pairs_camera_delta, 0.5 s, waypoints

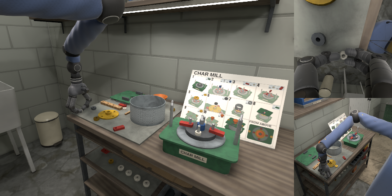R -398 77 983, -1 93 36, -53 30 -79, 10, tips 0 -19 158, 15 14 160, -15 15 160. Base. Camera 433, 1 -94 -35

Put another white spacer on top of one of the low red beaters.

position x=+29 y=-10 z=-20 rotation rx=+0.1 ry=-0.2 rz=-0.1 grip=-10 thumb thumb_x=+0 thumb_y=+4 thumb_z=-1 index index_x=+0 index_y=-3 index_z=-2 middle middle_x=+0 middle_y=-4 middle_z=-2 | base forward=+0 left=+0 turn_left=+0.0
